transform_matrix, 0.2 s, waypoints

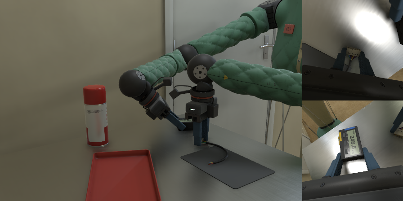R 822 170 869, -70 21 -69, 29 96 0, 49. L 824 308 863, 0 0 -100, -86 -51 0, 32. Camera 1300 1071 1226, -37 -89 -26, -92 39 -2
right matrix: -0.656 0.291 -0.697 0.822 0.199 0.957 0.213 0.170 0.728 0.001 -0.685 0.869; gripper: 0.049
left matrix: 0.509 -0.861 0.001 0.824 -0.861 -0.509 -0.005 0.308 0.005 0.002 -1.000 0.863; gripper: 0.032

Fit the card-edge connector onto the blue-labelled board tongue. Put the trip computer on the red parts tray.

right matrix: -0.654 0.291 -0.699 0.827 0.198 0.957 0.213 0.173 0.730 0.001 -0.683 0.900; gripper: 0.039
left matrix: 0.509 -0.861 -0.002 0.821 -0.860 -0.509 -0.008 0.307 0.005 0.006 -1.000 0.892; gripper: 0.022
